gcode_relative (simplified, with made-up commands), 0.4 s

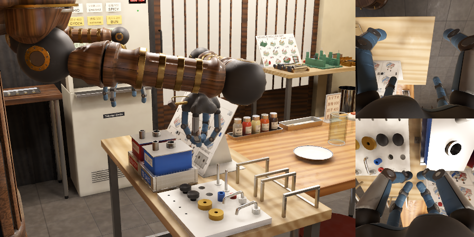R 595 -2 155, -1 0 -100, 71 71 0, 22, tips 0 -21 179, 20 0 178, 0 21 178, -21 0 178. L 498 570 194, 1 -1 -100, -70 71 -1, 176, tips 0 98 179, 97 0 179, 0 -98 179, -98 0 179. Base. Camera -26 -1191 639, 39 87 -29, 91 -42 -2

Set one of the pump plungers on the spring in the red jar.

T1 G91 G1 X35.3 Y-44.7 Z-43.2 A0.0 B0.0 C0.0 S24.4
T2 G91 G1 X-0.1 Y0.4 Z-0.2 A0.0 B0.0 C0.0 S176.1
